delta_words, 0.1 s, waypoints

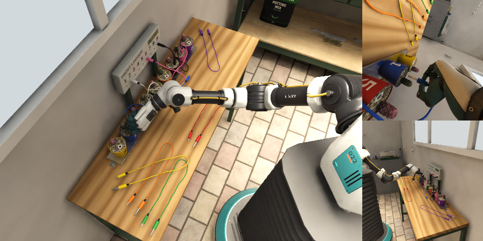R -220 934 538, -91 38 13, -11 8 -99, 2, tips 18 34 106, 18 57 108, 7 46 62, -10 43 55, -22 42 50. Base. Camera 1064, -1 86 51, 100 1 0

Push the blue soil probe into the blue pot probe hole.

R down 15 tipaway 0 close 2t502511495i502489494m500500500r500500499l500500500 B500500500
